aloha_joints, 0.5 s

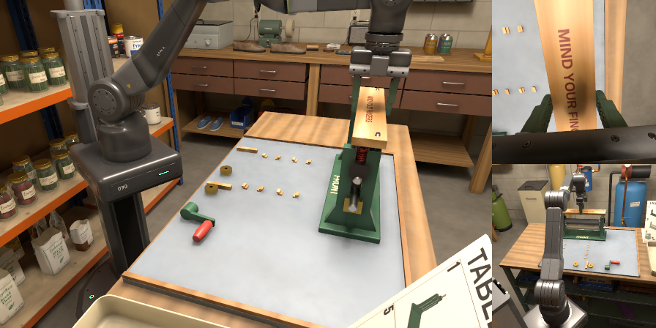R joints -35 54 33 0 94 93, 657 336 230, -1 0 -100, 85 52 -1, 57. Torso joints 470. Base. Camera 1025 -314 468, -68 56 -47, 64 77 -1
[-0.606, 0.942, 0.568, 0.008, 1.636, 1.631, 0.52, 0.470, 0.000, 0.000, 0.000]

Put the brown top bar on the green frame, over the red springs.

[-0.606, 0.945, 0.593, 0.008, 1.607, 1.630, 0.43, 0.470, 0.000, 0.000, 0.000]
